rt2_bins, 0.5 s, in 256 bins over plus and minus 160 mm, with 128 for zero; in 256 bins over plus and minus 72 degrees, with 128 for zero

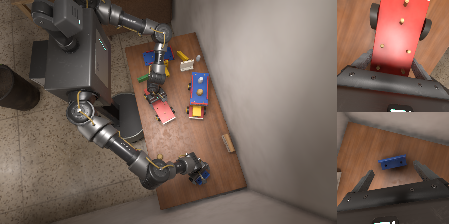R 598 -574 89, 33 -39 -86, -77 -64 0, 110. L 368 -78 38, 13 -28 -95, -91 -42 0, 100. Camera 402 -460 1310, 2 24 -97, 100 -7 0

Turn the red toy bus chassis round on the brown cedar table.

0 131 123 120 127 128 128 1 128 128 128 128 128 128 47
